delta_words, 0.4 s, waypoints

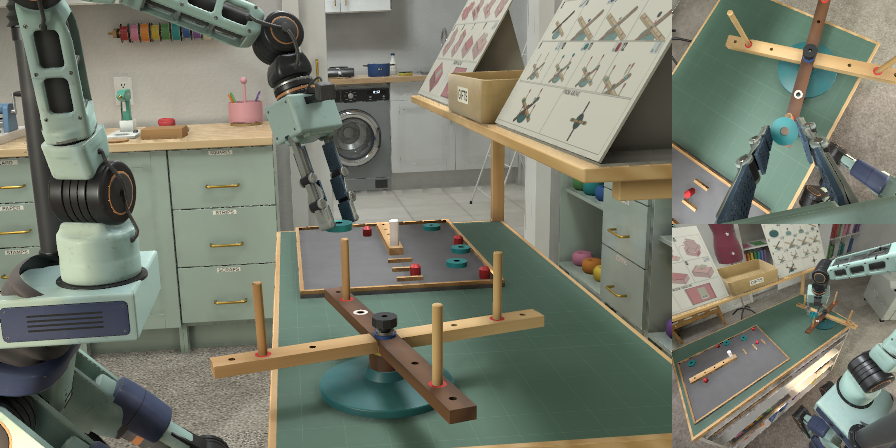R -10 253 1179, 28 92 -26, -68 0 -74, 39. Base. Camera 1204, -1 22 97, 100 4 0

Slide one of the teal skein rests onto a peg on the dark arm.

R right 8 down 4 near 22 tipaway 0 close 11 B500500500
